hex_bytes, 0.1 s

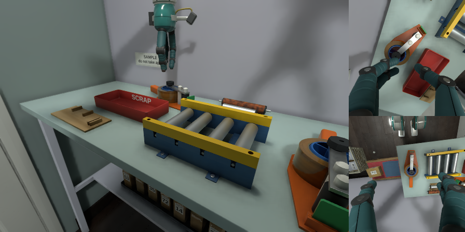R 218 -79 138, 0 100 -1, -79 0 61, 126, tips 0 -75 146, 12 74 147, -12 74 147. L -25 69 502, 0 100 0, -19 0 -98, 32, tips 0 24 145, 12 -24 146, -12 -24 146. Base. Camera 189, 0 42 91, 100 0 0

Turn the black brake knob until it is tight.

8008008008008008000008008008008008008008008008007E68EC7BE800800800BFC800800800800800800800800800800800800
